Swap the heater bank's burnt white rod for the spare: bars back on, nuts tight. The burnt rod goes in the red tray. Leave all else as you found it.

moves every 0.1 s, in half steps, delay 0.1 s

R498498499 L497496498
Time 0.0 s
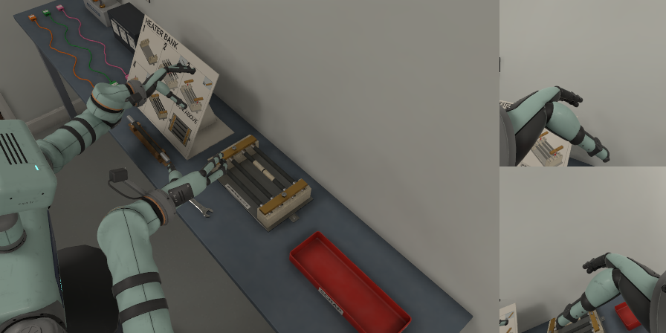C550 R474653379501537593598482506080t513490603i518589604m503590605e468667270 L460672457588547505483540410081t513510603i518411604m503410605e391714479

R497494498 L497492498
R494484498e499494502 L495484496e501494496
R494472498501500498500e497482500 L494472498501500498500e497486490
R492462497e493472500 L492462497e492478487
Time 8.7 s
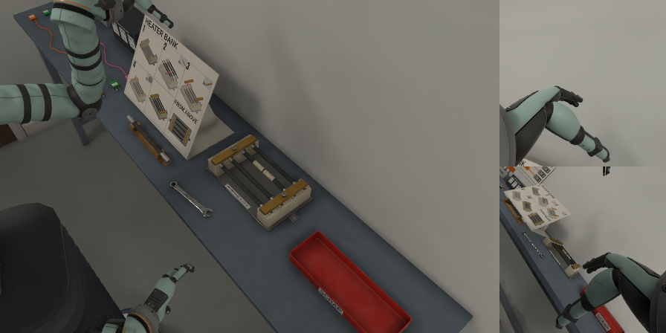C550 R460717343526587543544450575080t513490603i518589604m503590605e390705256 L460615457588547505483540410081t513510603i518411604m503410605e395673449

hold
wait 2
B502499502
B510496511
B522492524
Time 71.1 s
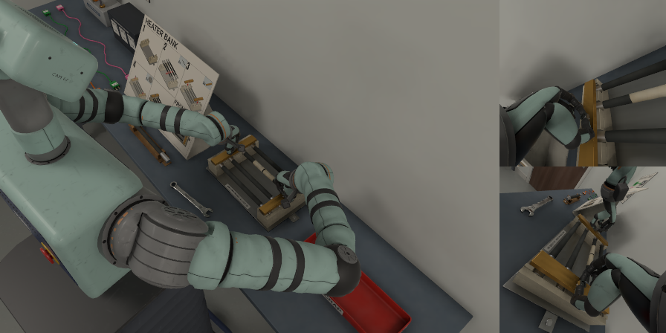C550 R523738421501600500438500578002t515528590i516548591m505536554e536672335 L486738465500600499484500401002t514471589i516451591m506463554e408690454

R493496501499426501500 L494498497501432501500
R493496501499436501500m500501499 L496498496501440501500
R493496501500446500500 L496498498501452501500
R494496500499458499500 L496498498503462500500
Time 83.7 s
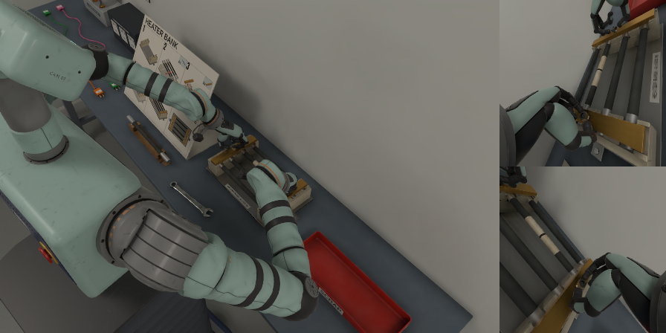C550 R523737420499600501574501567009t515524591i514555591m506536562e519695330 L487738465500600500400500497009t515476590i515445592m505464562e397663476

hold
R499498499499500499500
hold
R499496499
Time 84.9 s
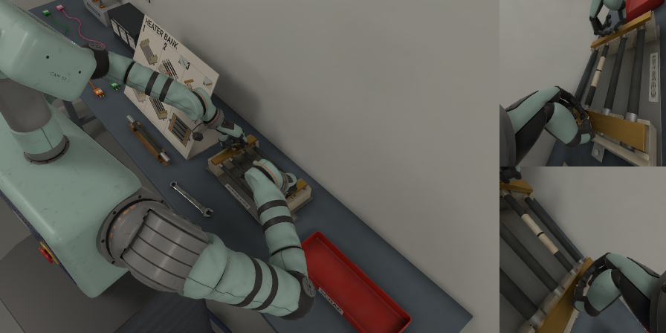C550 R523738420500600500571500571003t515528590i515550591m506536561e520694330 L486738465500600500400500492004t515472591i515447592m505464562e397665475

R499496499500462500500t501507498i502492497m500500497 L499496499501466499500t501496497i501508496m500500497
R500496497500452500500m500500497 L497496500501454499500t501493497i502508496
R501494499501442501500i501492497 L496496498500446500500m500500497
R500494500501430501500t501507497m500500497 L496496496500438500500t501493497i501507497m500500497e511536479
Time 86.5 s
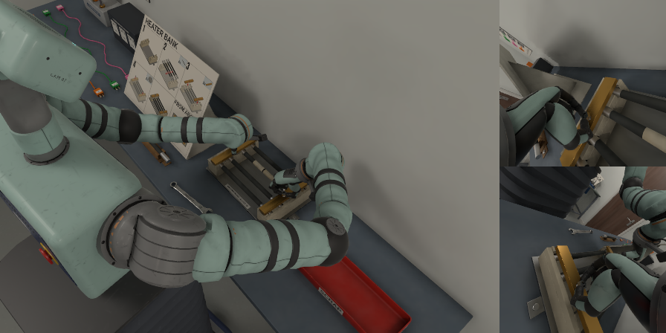C550 R522738421499600501405499531003t515527590i515548591m506538553e533672349 L485738464500600500537500407000t512470589i515452591m505463553e419693442

R494498500499494499500
L500496500500500500500t504492496m500499500
hold
R496496501
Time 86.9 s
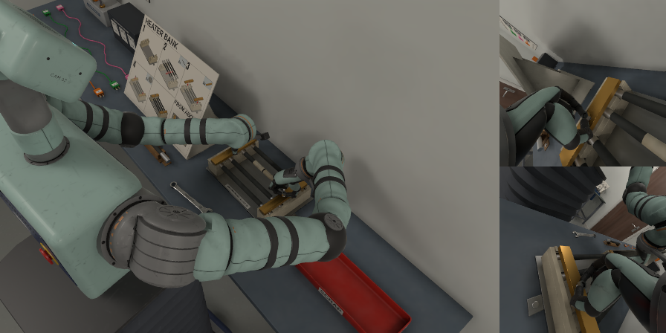C550 R522738421500600500404500529003t515527590i515547591m506538553e533672349 L485738464500600500540500408001t513470589i515452591m505462553e420693441

R497490500 L501490501
R497484500 L501484501
R497484500 L501480501
R497486500 L501476501
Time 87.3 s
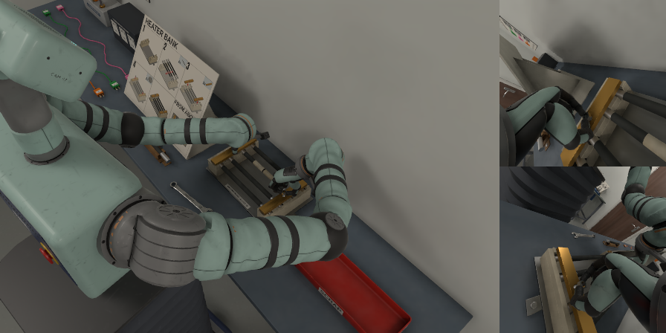C550 R522736421500600500404500529003t515527590i515547591m506538553e534671349 L485737464499600500540500408002t513472591i515452591m505462553e420693441

R497490497 Lt504490494
Lt502490493i501506496
Lt503490493
hold
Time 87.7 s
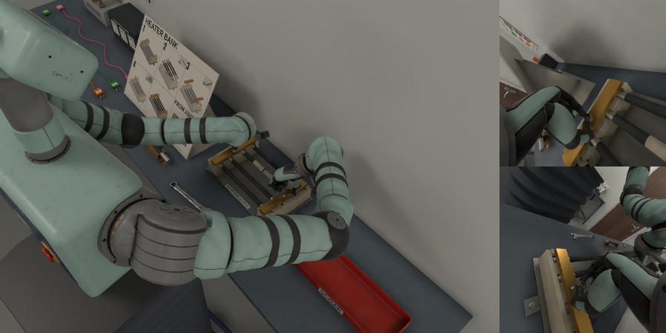C550 R522735421500600500404500529003t515527590i515547591m506538553e534670348 L485737464499600500540501408003t513473593i516453591m505462553e420693441

hold
hold
R497496497
R496496496
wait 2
L503488497
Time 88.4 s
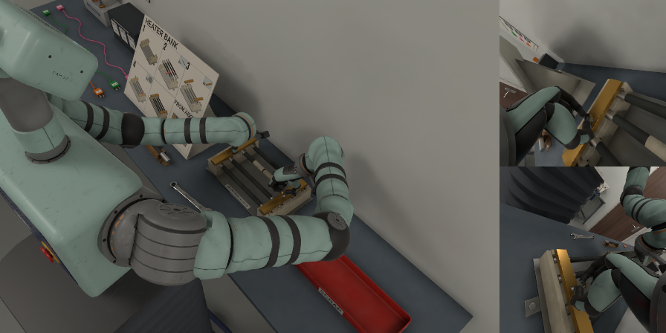C550 R522735421500600500404500529003t515527590i515547591m506538553e534670348 L485737464499600500540501408003t513473593i516453591m505462553e420693441

L503494497
L501498499t503487493i502508497
L501502499
L501502499
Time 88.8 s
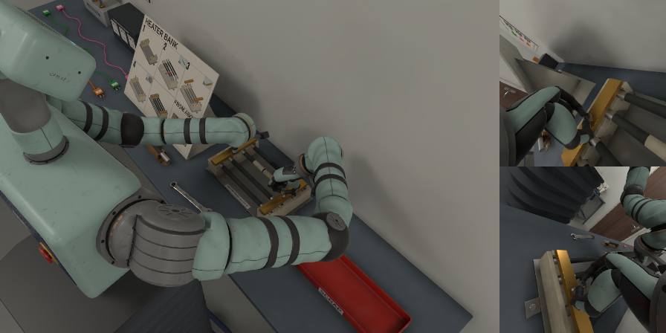C550 R522735420500600500404500529003t515527590i515547591m506538553e534670348 L485737464500600501540501408001t512471591i517453591m505462553e420693441

hold
L504500499t504491496i499509495
hold
Lt505494497i500507496
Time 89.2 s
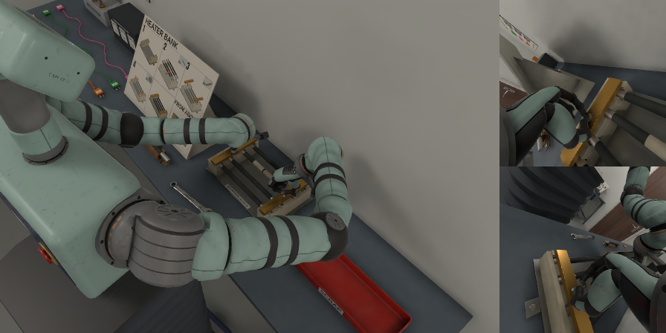C550 R522735421500600500404500529003t515527590i515547591m506538553e534670348 L485738464500600500540500408000t511469591i516454591m505462553e420693441

Lt502498499i502502499
L503500500500502500500t500501500i502499500
L503500497500508500500t500501500i501498500
Rt502509496i501494496 L501498499499514501500t501502500i501498500e492492518
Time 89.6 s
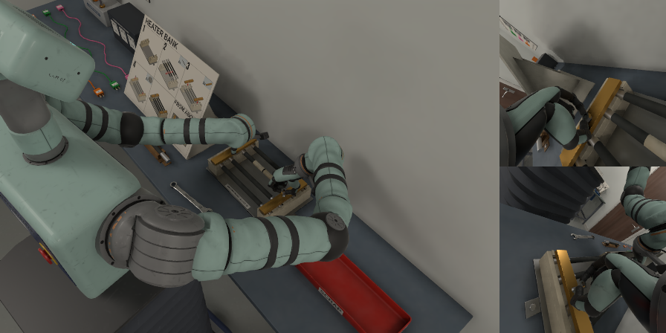C550 R522735421500600500404500529003t515527590i515547591m506538553e534670348 L485738464500600501537501407001t510470591i518452592m505462553e419693442

L499498499499530501500t501502500i501498500
L499498499500550500500t501506500i500494500m500500501
L499496499499570499500t503507501i498493500m500501504
L497494500497588500500t503505500i496493500m500500505e443460580
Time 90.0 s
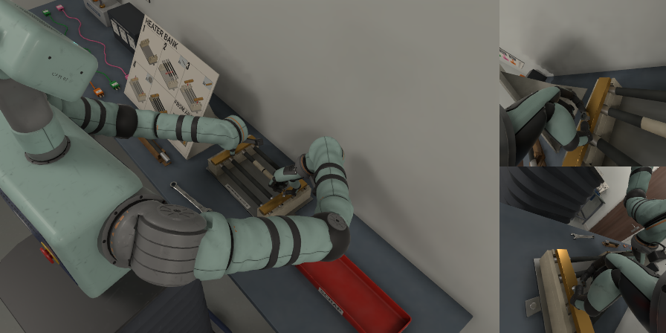C550 R522735421500600500404500529002t515528590i515548591m506538553e534670348 L486738464500600501502501400009t511475591i518446592m505462554e412690451

L496494501499598501500t503501500i498497500m500500505
L498494504497604500500i498500500m500500505
L501494504497606500500m500501504e448436567
L501494501497604500500m500501503
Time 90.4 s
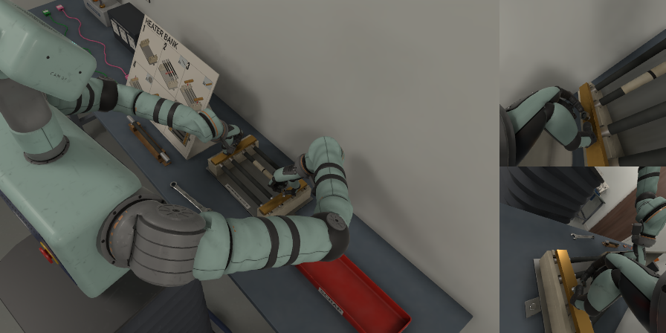C550 R522735421500600500404500529002t515528590i515548591m506538553e534670348 L486738465499600501431500428011t514477591i515444592m505463560e399678467

L501494501497598500500
L501496501497590500500e493434534
L501496499496572498500
L500496497497552497500
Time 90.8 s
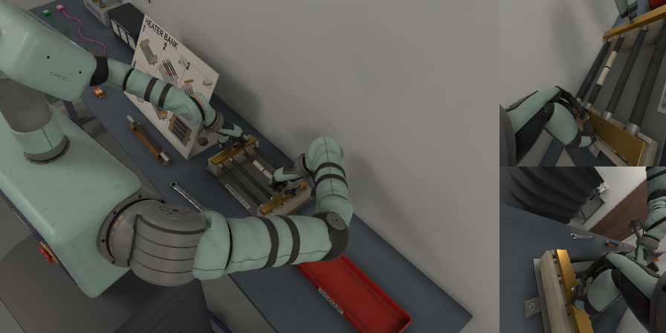C550 R522735421500600500404500529002t515528590i515548591m506538553e534670348 L486738465499600500401499486010t514477591i515444592m505463562e396665475

L499496499499528499500
hold
hold
L499496499
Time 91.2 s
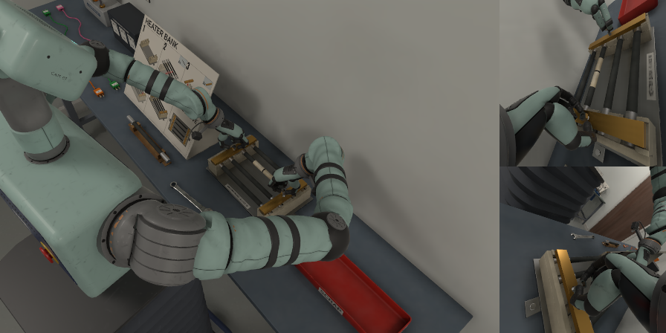C550 R522735421500600500404500529002t515528590i515548591m506538553e534670348 L486738465500600500400500498010t514477591i515444592m505463562e397662476

Lt500498500i500503500
Lt500496500i500505500
L499498499500498500500i500505500
Li501505500
L499498499500498500500t500498500i500500499
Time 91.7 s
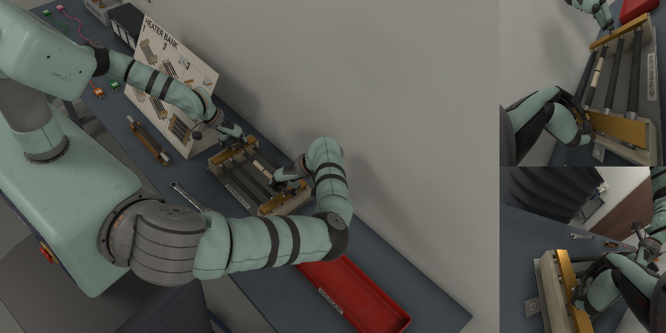C550 R522735421500600500404500529002t515528590i515548591m506538553e534670348 L487738465500600500400500497005t514473591i515448592m505463562e397662476

L499498499500494500500i500499500
L497498497500488500500t501498500
L496498498501478499500t500497499
L497498500501468499500t500500499i500503499
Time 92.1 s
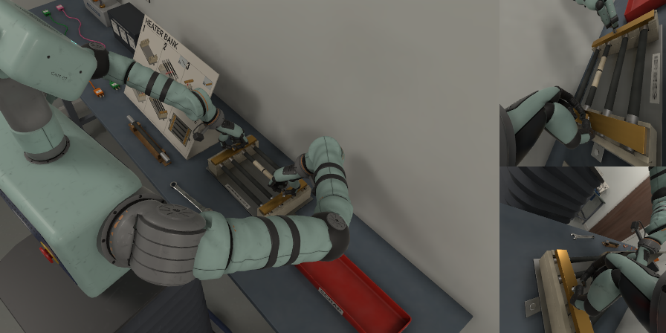C550 R522735421500600500404500529002t515528590i515548591m506538553e534670348 L486738465500600500401500487003t515471591i515447592m505463562e396665475

L499496499500458500500t501497497i501506497m500500498
L497496500500448500500t501494496i502509495m500500497
L497496500501440499500
L496496498501430499500t501493497i501508497m500500497e519540474
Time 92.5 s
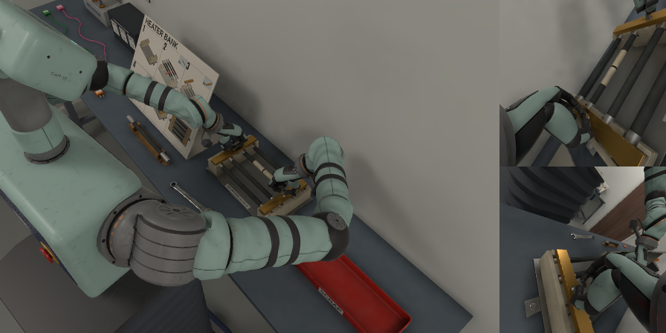C550 R522735421500600500404500529002t515528590i515548591m506538553e534670348 L486738465500600499410499456002t515471589i515449591m505463560e395671472

L496496496503422500500
L496496496501418501500m500500497
L494498497501416501500
L496498496503416500500m500500497e552542444
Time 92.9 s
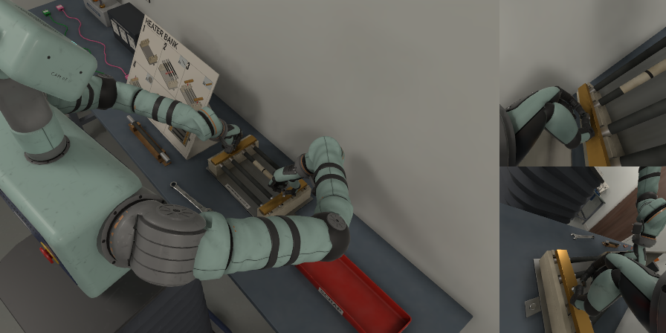C550 R522735421500600500404500529002t515528590i515548591m506538553e534670348 L486738465500600499458499409001t515471590i515450591m505463556e403684462

L496498496503422500500
L497498497501428501500
L496498498501434501500m500499498
L496498498501444501500
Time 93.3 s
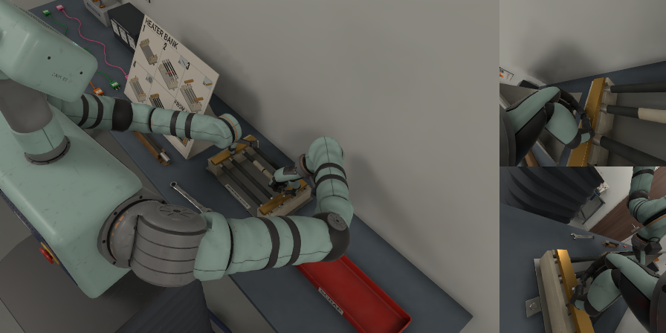C550 R522735421500600500404500529002t515528590i515548591m506538553e534670348 L486738464500600499507499400002t515471590i515450591m505463554e411690452

Rt501507497 L497498500501454501500e538504462
L497496500500464500500
L497496500501480499500
hold
